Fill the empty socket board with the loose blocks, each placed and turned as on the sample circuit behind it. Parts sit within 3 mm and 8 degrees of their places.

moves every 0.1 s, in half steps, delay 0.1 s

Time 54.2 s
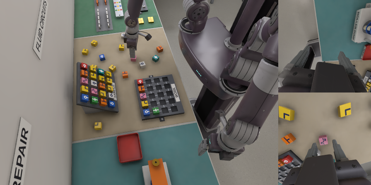C557 R489706451500600500514500599050e515584452 L564678299500600501400500510094e582566337

R500542496
R499532498
R501518502
R503506501
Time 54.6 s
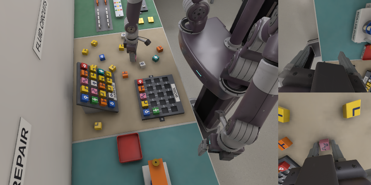C557 R488714450501600500514500599042e510590451 L564678299500600501400500510094e582566337

hold
R503498501500500500460
R501498502500500500460
R501498502500500500462
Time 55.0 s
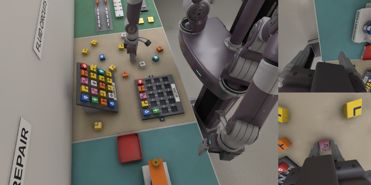C557 R489714450500600500514500599029e509591451 L564678299500600501400500510094e582566337

hold
R503494501
R503472501
R502448499
R506436483500498500500
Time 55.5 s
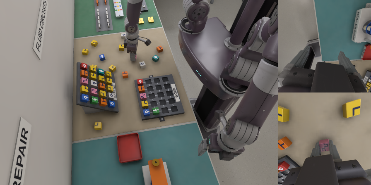C557 R489712450500600500514500599029e511589451 L564678299500600501400500510094e582566337

R515440462500494500500
R527460430500492500500
R534476402500490500500
R537490391499488498500
